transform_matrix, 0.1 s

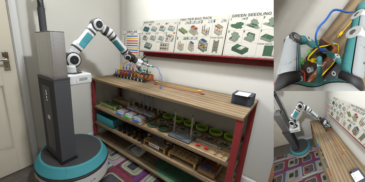R 786 -170 912, 77 -34 -55, -50 22 -84, 43, tips 0 -29 133, 112 -36 130, 17 24 133, -17 24 133, -113 -36 129. Base. Camera -622 -1312 1173, 71 65 -27, 68 -74 2
matrix: -0.406 -0.499 0.766 0.786 -0.914 0.221 -0.341 -0.170 0.000 -0.838 -0.546 0.912; gripper: 0.043; thumb: 0.000 -0.029 0.133; index: 0.112 -0.036 0.130; middle: 0.017 0.024 0.133; ring: -0.017 0.024 0.133; little: -0.113 -0.036 0.129
base: 0.000 0.000 0.000

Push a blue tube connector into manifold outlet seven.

matrix: -0.407 -0.500 0.765 0.756 -0.914 0.222 -0.341 -0.167 0.001 -0.837 -0.547 0.923; gripper: 0.042; thumb: 0.000 -0.028 0.133; index: 0.114 -0.037 0.128; ring: -0.017 0.024 0.132
